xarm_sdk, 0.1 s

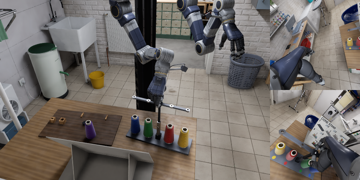R 598 -154 1117, 1 0 -100, 79 -62 1, 10, tips 17 29 107, 18 64 108, 6 45 63, -10 43 56, -22 42 51. L 514 234 1295, 0 0 -100, -100 0 0, 96, tips 15 12 123, 21 -106 124, 4 -106 125, -13 -107 122, -28 -104 102. Base. Camera 1337 -452 1756, -80 19 -57, 26 96 -4
right.set_servo_cartesian([598.3, -153.5, 1116.6, 179.6, -0.5, 52.0])
right.set_gripper_position(92)
right.move_thumb(17.4, 29.1, 106.5)
right.move_index(17.9, 63.8, 108.0)
right.move_middle(6.5, 45.1, 62.7)
right.move_ring(-10.4, 43.1, 56.0)
right.move_little(-22.1, 42.0, 50.9)
left.set_servo_cartesian([514.2, 233.9, 1295.2, 179.9, -0.1, -90.0])
left.set_gripper_position(850)
left.move_thumb(15.0, 12.0, 123.1)
left.move_index(21.1, -105.7, 124.2)
left.move_middle(4.0, -106.2, 125.3)
left.move_ring(-12.6, -106.9, 121.5)
left.move_little(-28.2, -104.4, 102.2)
base.move(0.0, 0.0, 0.0)

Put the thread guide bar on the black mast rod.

right.set_servo_cartesian([597.9, -153.6, 1116.3, 179.6, -0.5, 52.0])
right.set_gripper_position(94)
right.move_thumb(17.4, 28.1, 106.5)
right.move_index(17.9, 64.8, 108.0)
right.move_middle(6.5, 44.3, 63.2)
right.move_ring(-10.8, 42.6, 55.7)
right.move_little(-21.4, 41.1, 51.7)
left.set_servo_cartesian([514.2, 234.0, 1295.2, 179.9, 0.0, -90.0])
base.move(-0.2, 0.0, 0.0)
